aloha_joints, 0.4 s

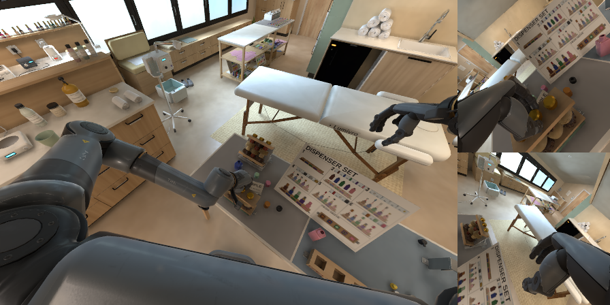R joints 56 117 -60 127 89 -42 32, 521 -387 1318, 1 0 -100, 100 9 1, 40, tips 16 19 124, 26 75 124, 6 75 125, -13 40 67. L joints 60 52 -107 122 4 -48 85, 405 4 1025, 1 0 -100, -78 63 0, 21, tips 17 -29 123, 25 -66 124, 6 -67 124, -13 -40 61. Torso joints 903. Base. Camera 123 14 1650, 60 10 -79, 17 -99 0
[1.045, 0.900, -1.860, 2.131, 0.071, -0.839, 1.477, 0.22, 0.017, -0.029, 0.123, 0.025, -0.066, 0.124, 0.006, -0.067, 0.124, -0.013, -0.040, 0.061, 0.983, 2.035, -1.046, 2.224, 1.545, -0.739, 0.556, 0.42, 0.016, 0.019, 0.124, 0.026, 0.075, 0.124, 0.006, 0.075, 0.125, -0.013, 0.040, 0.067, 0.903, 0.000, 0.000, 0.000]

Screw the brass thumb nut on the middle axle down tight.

[1.242, 0.942, -2.008, 2.066, 0.194, -0.382, 1.130, 0.20, 0.017, -0.029, 0.122, 0.025, -0.067, 0.124, 0.006, -0.067, 0.123, -0.013, -0.040, 0.061, 0.985, 2.038, -1.045, 2.228, 1.546, -0.741, 0.559, 0.42, 0.016, 0.019, 0.124, 0.027, 0.076, 0.124, 0.006, 0.075, 0.124, -0.013, 0.040, 0.067, 0.902, 0.000, 0.000, 0.000]
